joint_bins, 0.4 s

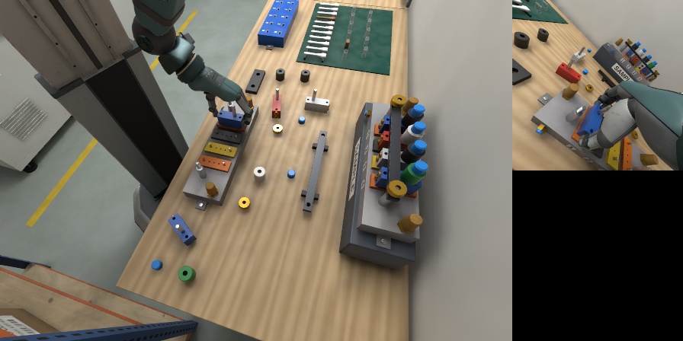R joints -26 80 133 -70 0, 321 142 65, 1 0 -100, 90 44 1, 65, tips 15 6 124, 21 86 126, 4 87 126. Torso joints 884. Base. Camera 679 -115 524, -37 34 -86, 73 68 -5

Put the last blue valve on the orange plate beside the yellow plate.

128 128 128 128 128 213 128 122 128 128 134 128 128 134 128 128 128 128 128
